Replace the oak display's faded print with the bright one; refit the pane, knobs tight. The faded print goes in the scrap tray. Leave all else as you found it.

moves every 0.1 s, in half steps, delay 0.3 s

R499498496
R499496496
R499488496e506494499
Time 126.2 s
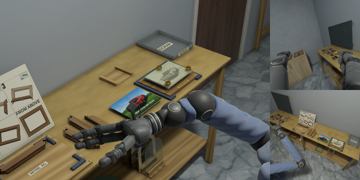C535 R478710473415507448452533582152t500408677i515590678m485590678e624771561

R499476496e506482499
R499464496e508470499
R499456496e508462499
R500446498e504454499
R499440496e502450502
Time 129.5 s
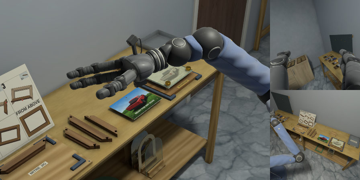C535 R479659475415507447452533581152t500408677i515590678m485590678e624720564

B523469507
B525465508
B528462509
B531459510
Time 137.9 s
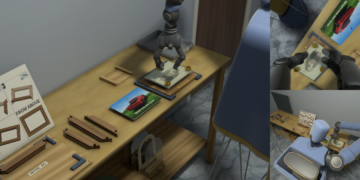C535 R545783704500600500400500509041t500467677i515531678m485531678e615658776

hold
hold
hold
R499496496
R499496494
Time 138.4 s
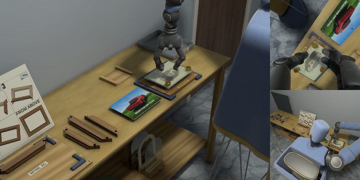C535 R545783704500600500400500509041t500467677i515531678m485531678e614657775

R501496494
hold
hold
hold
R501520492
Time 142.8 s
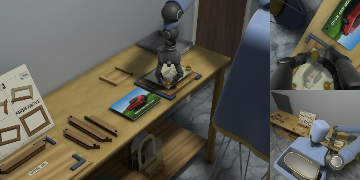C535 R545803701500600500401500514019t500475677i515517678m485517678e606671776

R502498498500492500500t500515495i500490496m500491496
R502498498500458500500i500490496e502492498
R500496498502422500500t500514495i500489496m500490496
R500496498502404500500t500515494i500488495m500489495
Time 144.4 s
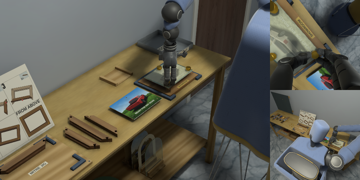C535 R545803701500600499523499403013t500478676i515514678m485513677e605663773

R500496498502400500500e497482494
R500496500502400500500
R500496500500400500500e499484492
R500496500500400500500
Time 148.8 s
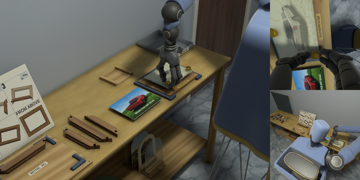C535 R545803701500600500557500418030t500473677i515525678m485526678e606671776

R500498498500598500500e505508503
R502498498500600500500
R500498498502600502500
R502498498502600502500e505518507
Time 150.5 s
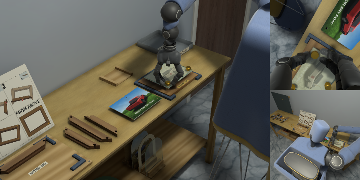C535 R544803701500600500401500517030t500473677i515525678m485526678e607676778

R500498498500498500500t500499500i500495500m500495500
R500498498500498500500i500495500m500495500
R500498498500498500500i500495500m500495500
R500498498500498500500i500494500m500495500
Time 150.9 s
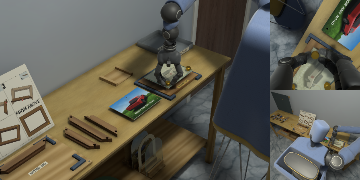C535 R545803701500600501401500515021t500477677i515520678m485520678e607676778

R502498498500498500500i500500499m500495500
R502498498500496500500t500505499i500497499m500498499
Rt500510496i500493497m500494497
R502498498500492500500t500515494i500488495m500490495
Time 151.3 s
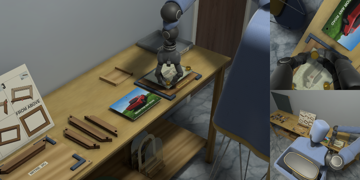C535 R544803701500600500401500514018t500475677i515516679m485515678e607676778

R502498498500458500500t500513495i500490496m500491496
R500496498500422500500i500489496m500490496e504488499
R500496498500404500500t500513495
R500496498502400500500t500514495i500489496m500489496
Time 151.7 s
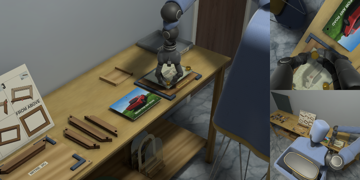C535 R545803701500600500401500510014t500478676i515515678m485514678e607676778

R500496498502400500500e500490498
R500496498500400500500
R500496498500398500500e506488501
R500496498500400500500
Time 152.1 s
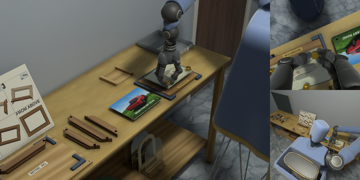C535 R545803701500600500414500449014t500478676i515514678m485514678e607674777

R500496498502400500500e497488494
R500496498502400500500
R500496498500400500500e501488496
R500496498500400498500
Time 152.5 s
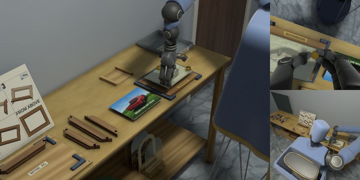C535 R545803701499600500469499405014t500478676i515514678m485514678e607672777

R500496498500400500500
R500496498500400500500e502488498
R500496498500400500500
R500496498502400500500
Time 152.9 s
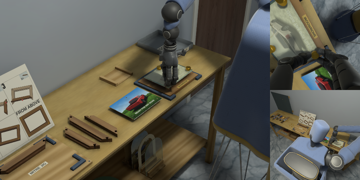C535 R545803701500600499540500409014t500478676i515514678m485514678e606669776

R500496498502400500500e500490498
R500496498500400500500e499484494
R500496498500400500500
R500496498500398500500
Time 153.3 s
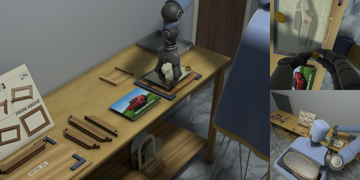C535 R545803701500600499591500459014t500478676i515514678m485515678e605666775

R500496498500398500500e499484494
R500496498500400500500
R500496498500400500500
R500496498500400500500e499488496
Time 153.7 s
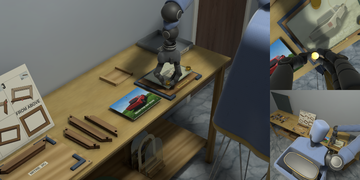C535 R545803701501600499595500530013t500478676i515514678m485514678e604663773

R500496498500400500500
R500496498500400500500
R500496498500400500500e501486496
R500496498500400500500
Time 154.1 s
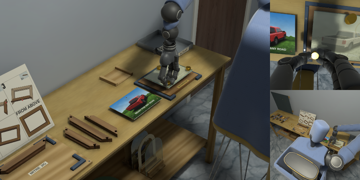C535 R545803701501600500551500586013t500478676i515514678m485514678e603660772

R500496498500400500500
R500496498500408500500e501486496
R500496498500444500500
R500496498500480500500
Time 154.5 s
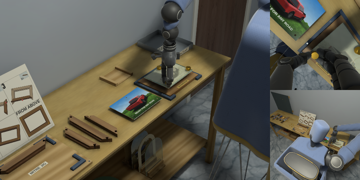C535 R545803701501600500481500598013t500478676i515514678m485514678e602656770

hold
hold
R500496498500502500500t500510497i500493498m500492497
R500496498500504500500t500503499i500498499m500498499
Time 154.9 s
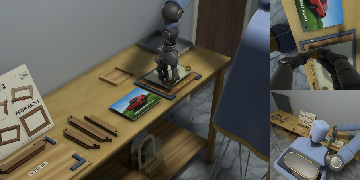C535 R545803701500600500442500581013t500478676i515514678m485514678e601654769

R500496498500508500500t500499500i500501500m500501500
R500498498502516500500t500498500i500502500m500502500
R502498498502546500500t500497500i500504500m500503500
R501498496500580500500t500496500i500506500m500505500e508514511
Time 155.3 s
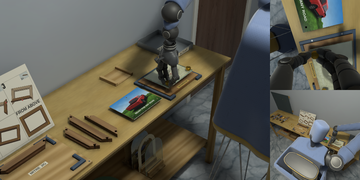C535 R545803701500600500442500582014t500477677i515514678m485514678e601654769

R502498498500596502500t500495500i500511500m500511500
R500496498500600502500t500498500i500508500m500508500
R500498498500600500500t500501500e510520512
R501498496500600500500
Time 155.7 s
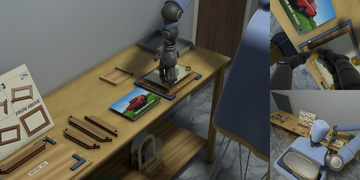C535 R545803701501600500472500596022t500474677i515518678m485518678e602656770

R501498496500600500500e508516509
R499498496500600500500
R500498498500600500500
R502498498500600500500e507516507
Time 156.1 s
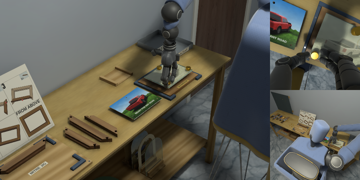C535 R545803701500600500543500590031t500472677i515525678m485526678e603659772

R502498498502600500500
R500496498502600500500
R500498498500600502500e510516508
R502498498500600502500
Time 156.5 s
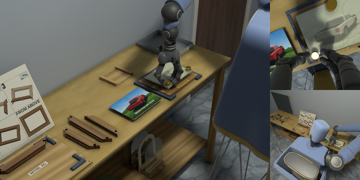C535 R545803701500600499592500539030t500473677i515526678m485526678e604663773

R501498496500600500500
R499498496500600500500e505518507
R500498498500600500500
R500498498500598500500
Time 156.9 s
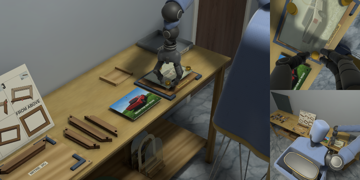C535 R545803701500600499595500468030t500473677i515526678m485526678e605665774

R502498498500600500500e505516505
R502498498500600500500
R501498496500600500500e505514505
R499498496500600500500
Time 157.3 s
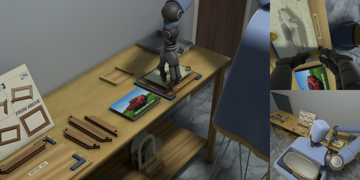C535 R545803701500600499557500418030t500473677i515526678m485526678e606669776

R500496498502600500500e505514507
R500498498502600500500
R499498496500600500500e505512505
R501498496500600502500
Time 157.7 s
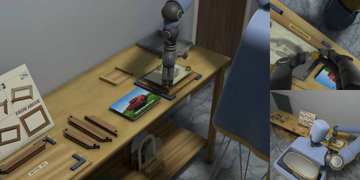C535 R545803701500600500479499402030t500473677i515526678m485526678e606671776

R502496498500600502500e509514506
R502498498500600500500
R500498498500600500500e505514505
R499498496500590500500
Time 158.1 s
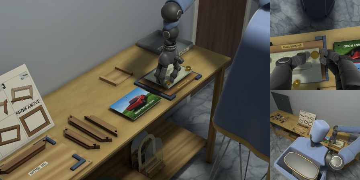C535 R545803701500600500419500441030t500473677i515526678m485526678e607673777

R499498496500556500500
hold
hold
Rt500502500i500499500m500499500
